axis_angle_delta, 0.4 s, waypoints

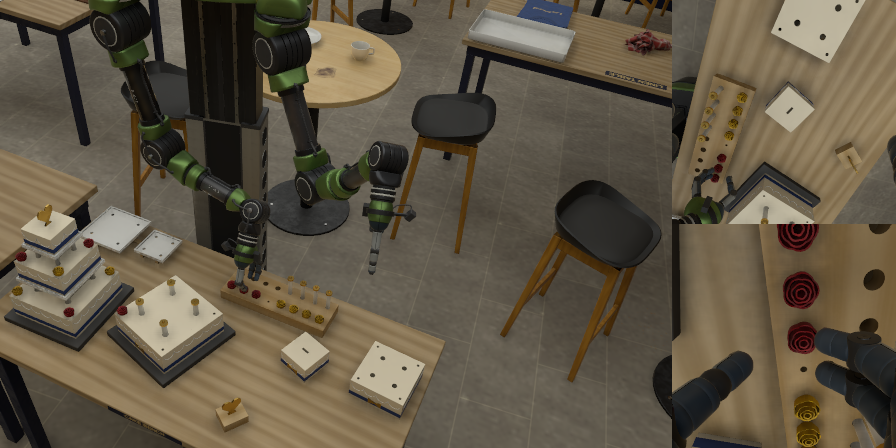R 297 183 833, 2 6 -100, -97 24 0, 38, tips 0 -28 146, 12 27 147, -12 27 147. L 439 550 1194, 0 0 -100, 100 4 0, 126, tips 0 75 145, 12 -74 147, -12 -74 147. Base. Camera 1623 569 2293, -75 -8 -66, -17 98 7

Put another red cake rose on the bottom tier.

right position: -1.0 1.8 -5.8; rotation: 0.35 0.39 -0.85 0.6; gripper: 3.8; thumb: 0.0 0.1 0.0; index: 0.0 0.0 0.0; middle: 0.0 0.0 0.0
left position: 0.0 0.0 0.0; rotation: -0.43 -0.90 -0.04 0.1
base: 0.0 0.0 0.0
